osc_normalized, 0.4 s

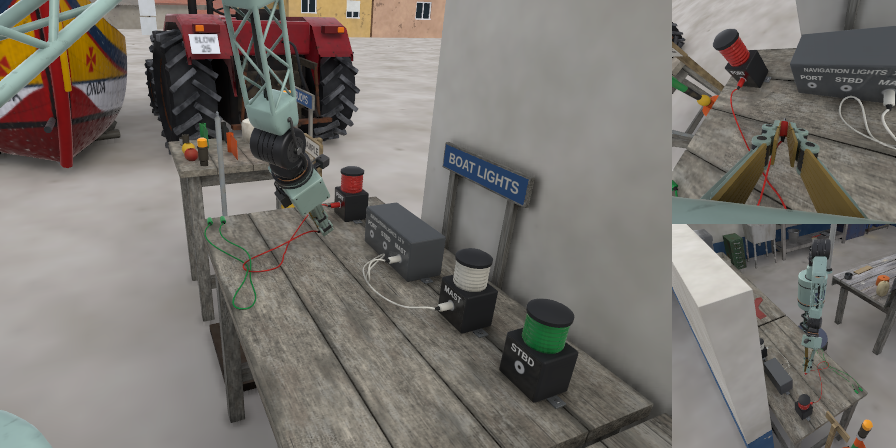R 778 -637 89, 42 -46 -78, -91 -21 -36, 14. Camera -251 -225 599, 83 -36 -42, -39 -92 3

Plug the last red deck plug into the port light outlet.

[-0.111, -0.368, -0.112, -0.013, -0.077, -0.315, 1.00]
